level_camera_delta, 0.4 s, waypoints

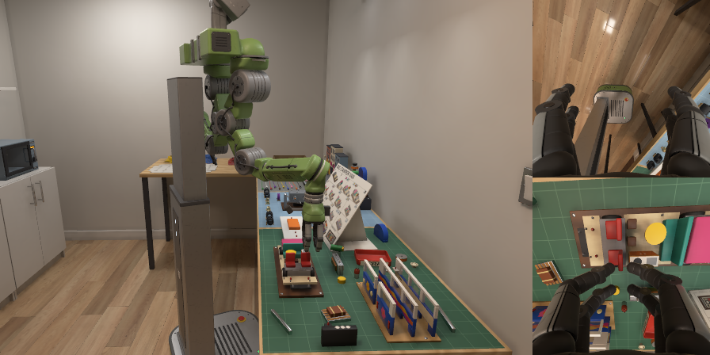R 148 487 1063, -2 100 -2, -2 2 100, 16, tips 18 -16 146, 18 16 146, -18 16 146, -18 -16 146. L -363 402 1971, 0 100 0, 91 0 41, 126, tips 18 74 147, 18 -74 147, -18 -74 147, -18 74 147. Base. Camera 1407, 0 24 97, 100 0 0

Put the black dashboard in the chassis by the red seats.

R500492500500500500537t500480500i500521500m500520500r500479500 L500500500500500500500 B500500500
